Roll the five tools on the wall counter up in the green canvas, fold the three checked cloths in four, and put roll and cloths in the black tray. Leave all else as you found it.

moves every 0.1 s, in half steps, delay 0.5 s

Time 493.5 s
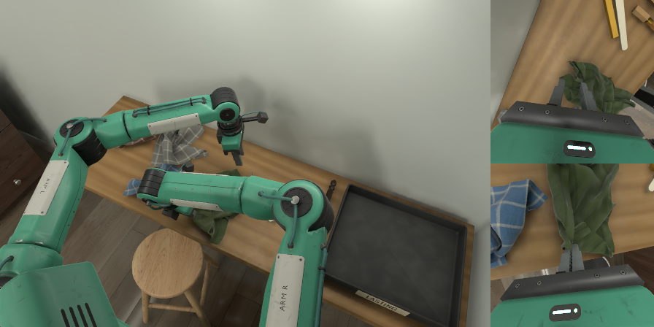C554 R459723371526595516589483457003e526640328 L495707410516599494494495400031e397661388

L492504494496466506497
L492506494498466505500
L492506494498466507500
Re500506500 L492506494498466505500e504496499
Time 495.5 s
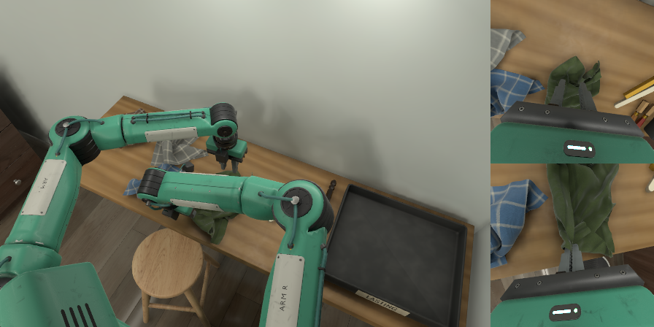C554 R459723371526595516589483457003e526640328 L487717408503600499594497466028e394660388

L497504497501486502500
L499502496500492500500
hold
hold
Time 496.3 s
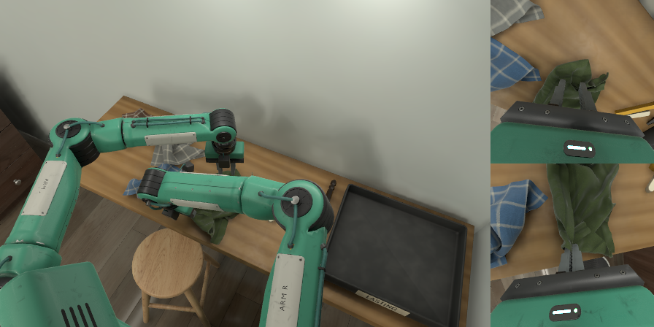C554 R459723371526595516589483457003e526640328 L485721407501600500600499499028e393662388

L508538497e513514500
L505534496
L503526497500500500497
L501518497500500500496
L499512498
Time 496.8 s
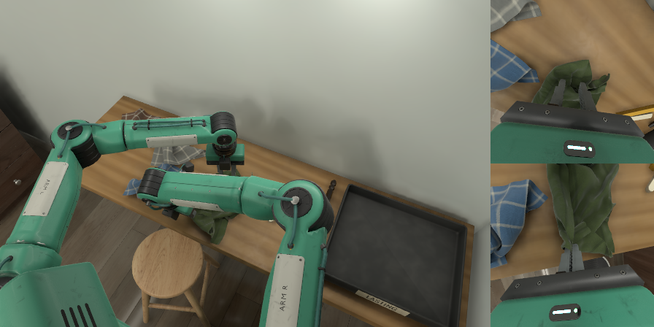C554 R459723371526595516589483457003e526640328 L485724407501600500600499499028e393663388

hold
L501502497
hold
L501502497500500500503
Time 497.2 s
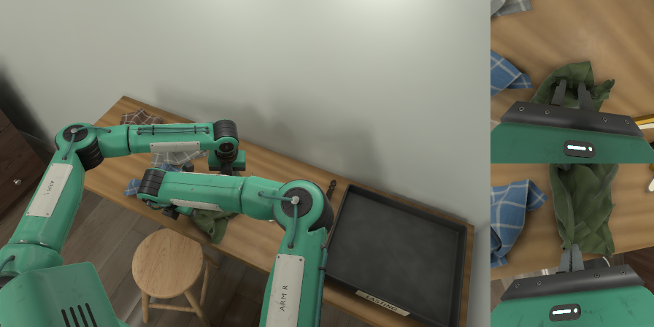C554 R459723371526595516589483457003e526640328 L486731406501600500600499499024e395666388

hold
hold
L499500498500500500497
hold
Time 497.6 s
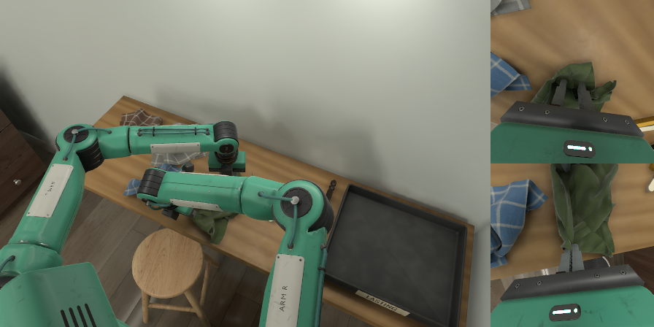C554 R459723371526595516589483457003e526640328 L486732406501600500600499499024e395667388

hold
hold
L501500497500500500497
hold
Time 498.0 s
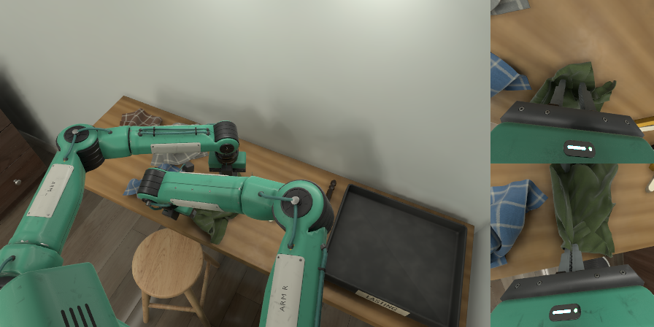C554 R459723371526595516589483457003e526640328 L486732406500600500600500499026e395667388

hold
hold
L499500498500500500496
hold
hold
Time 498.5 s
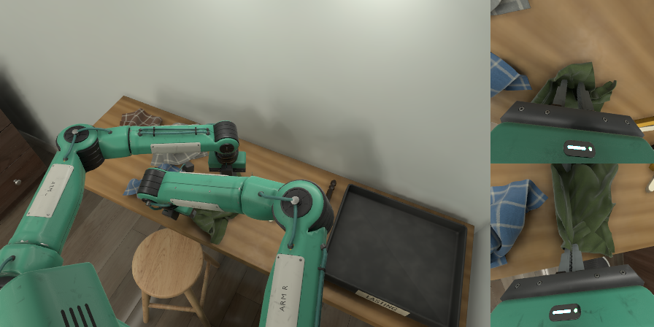C554 R459723371526595516589483457003e526640328 L486732406500600500600500499021e395667388

hold
L501500497500500500495
hold
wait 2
L501500497502500499497
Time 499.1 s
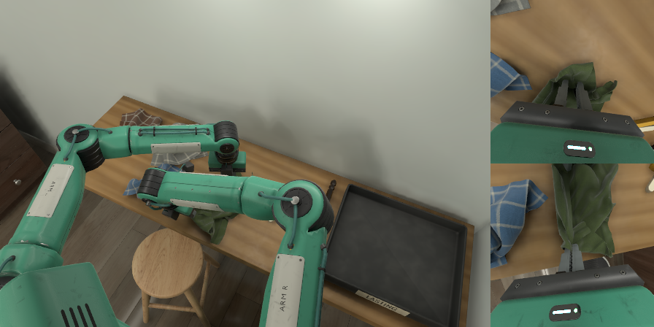C554 R459723371526595516589483457003e526640328 L486732406500600500600500499017e395667388

L501500497502500499497
hold
hold
L499500498500500500497
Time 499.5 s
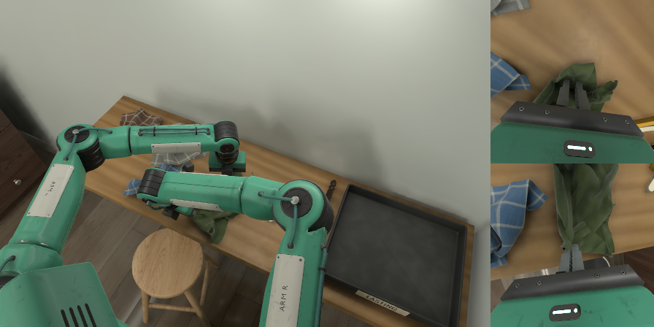C554 R459723371526595516589483457003e526640328 L486732406500600500600500498012e395667388

hold
hold
hold
L501500497500500500497
hold
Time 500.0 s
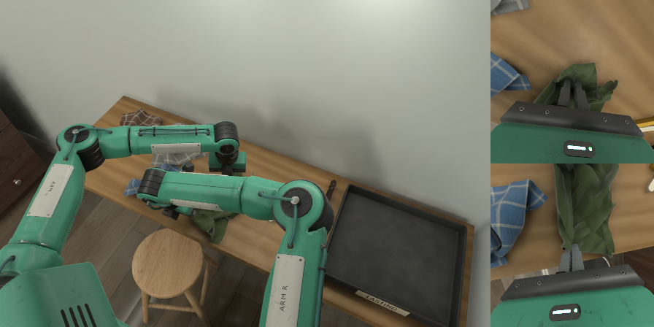C554 R459723371526595516589483457003e526640328 L486732406500600500600500498009e395667388

hold
hold
L500500500500500500497
L500496500
L498484501500504500500
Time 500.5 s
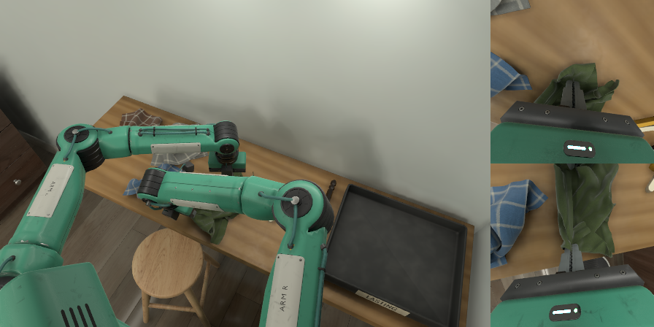C554 R459723371526595516589483457003e526640328 L486732406500600500600500498002e395667388

L498470505501508497500
L498460511502510499500
L495458517502514499500
L495460523502518499500
L497464533504520499500
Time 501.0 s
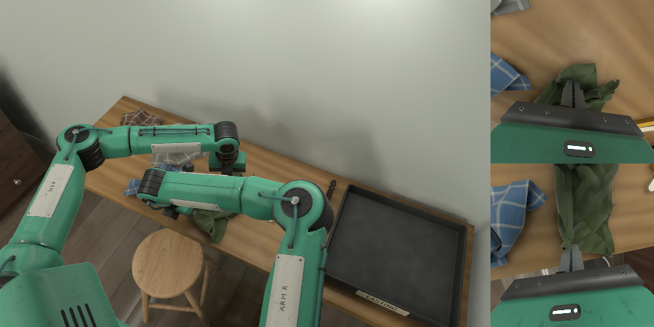C554 R459723371526595516589483457003e526640328 L486732406500600500600500498002e395667388

L497470541508522497500
L500480542508524499500e508484499
L503490544508526499500
L506496542510524499500
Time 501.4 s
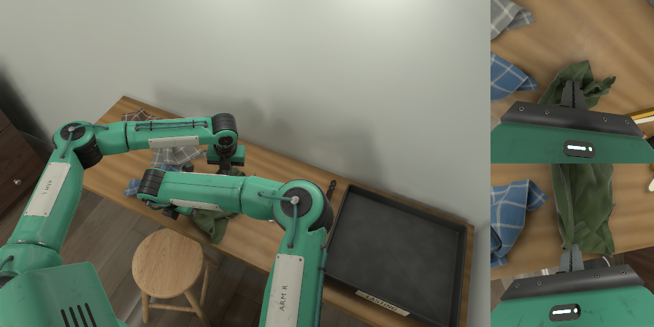C554 R459723371526595516589483457003e526640328 L485725409501600500600499491002e394664388

L508504542509522497500
L509506539509518497500
L508506535511514496500
R489500481 L508502529
